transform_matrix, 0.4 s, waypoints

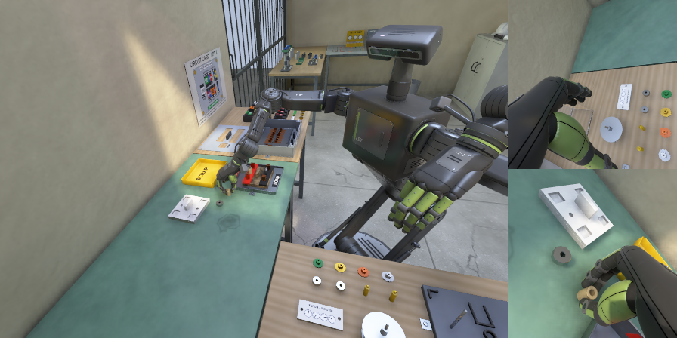R 607 -210 874, 0 0 -100, 94 -35 0, 12, tips 16 32 124, 24 59 126, 6 60 126, -10 43 56, -22 42 51. L 337 372 1171, 0 0 -100, -100 0 0, 96, tips 15 12 123, 21 -106 124, 4 -106 125, -13 -107 122, -28 -104 102. Base. Camera 737 584 1537, -25 -78 -58, -93 36 -8
right matrix: 0.347 0.938 0.002 0.607 0.938 -0.347 -0.005 -0.210 -0.003 0.004 -1.000 0.874; gripper: 0.012; thumb: 0.016 0.032 0.124; index: 0.024 0.059 0.126; middle: 0.006 0.060 0.126; ring: -0.010 0.043 0.056; little: -0.022 0.042 0.051
left matrix: 0.000 -1.000 -0.002 0.337 -1.000 0.000 -0.001 0.372 0.001 0.002 -1.000 1.171; gripper: 0.096; thumb: 0.015 0.012 0.123; index: 0.021 -0.106 0.124; middle: 0.004 -0.106 0.125; ring: -0.013 -0.107 0.122; little: -0.028 -0.104 0.102
base: 0.000 0.000 0.000

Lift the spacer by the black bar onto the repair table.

right matrix: 0.347 0.938 0.002 0.607 0.938 -0.347 -0.004 -0.210 -0.003 0.004 -1.000 0.899; gripper: 0.029; thumb: 0.015 0.023 0.124; index: 0.024 0.071 0.126; middle: 0.006 0.070 0.126; ring: -0.010 0.042 0.058; little: -0.022 0.042 0.054
left matrix: 0.000 -1.000 -0.001 0.337 -1.000 0.000 -0.001 0.372 0.001 0.001 -1.000 1.172
